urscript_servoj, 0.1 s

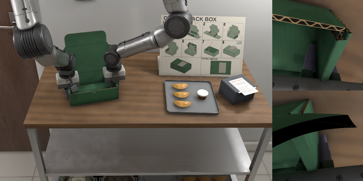R joints -19 21 -56 87 -5 -60 60, 66 -104 20, 0 0 -100, 3 -100 0, 10. L joints -38 -5 -16 88 -17 -53 22, 59 105 20, 0 1 -100, -3 100 1, 11. Torso joints 719. Base. Camera -1102 106 903, 77 -21 -61, -25 -97 2
servoj([-0.3267, 0.3583, -0.9855, 1.5268, -0.0956, -1.0541, 1.0425]) # right
rq_move(229) # right
servoj([-0.6606, -0.0845, -0.2711, 1.5296, -0.2987, -0.9229, 0.3820]) # left
rq_move(225) # left
set_torso([0.719])
set_base([0.000, 0.000, 0.0000])

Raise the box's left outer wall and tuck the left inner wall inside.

servoj([-0.3260, 0.3576, -0.9848, 1.5222, -0.0970, -1.0524, 1.0437]) # right
rq_move(230) # right
servoj([-0.6439, -0.0817, -0.2676, 1.4944, -0.2867, -0.9021, 0.3819]) # left
rq_move(231) # left
set_torso([0.717])
set_base([0.000, 0.000, -0.0003])
